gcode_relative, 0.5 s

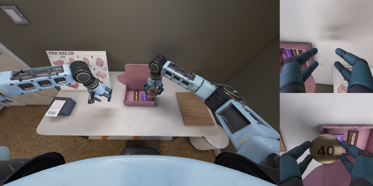R 495 -87 127, -1 -1 -100, 1 100 -1, 66, tips 19 -42 131, 19 40 131, -19 40 131, -19 -42 131. L 423 211 162, 9 -9 -99, 2 100 -9, 40, tips 18 28 131, 19 -28 131, -19 -28 131, -19 28 131. Base. Head 0 55. Camera 126 1 636, 57 0 -82, 0 -100 0

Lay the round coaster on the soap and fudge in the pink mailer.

T1 G91 G1 X14.4 Y65.3 Z0.0 A0.1 B0.0 C-0.6 S51.3
T2 G91 G1 X0.0 Y0.6 Z-0.2 A0.0 B0.0 C0.0 S39.4
